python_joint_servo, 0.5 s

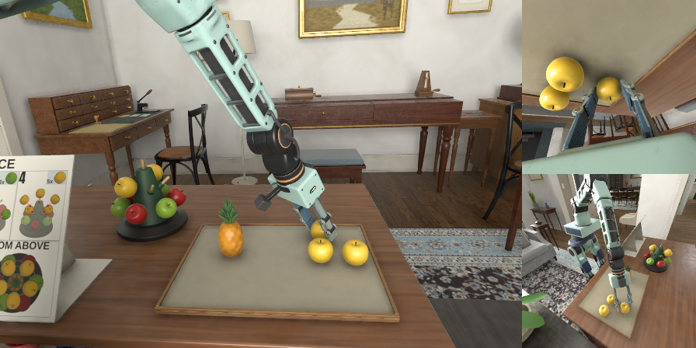R joints 25 63 -9 83 -1 5 17, 611 -389 44, 37 -35 -86, 69 72 0, 49. Torso joints 423. Base. Camera -77 -361 417, 93 14 -33, 14 -99 -5
arm.servo_j([0.443, 1.094, -0.156, 1.456, -0.019, 0.084, 0.303])
arm.gripper.move(0.049)
torso.move(0.423)
base.move(0.000, 0.000, 0.000)

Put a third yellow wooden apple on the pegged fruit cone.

arm.servo_j([0.373, 0.969, -0.181, 1.497, -0.055, 0.180, 0.269])
arm.gripper.move(0.043)
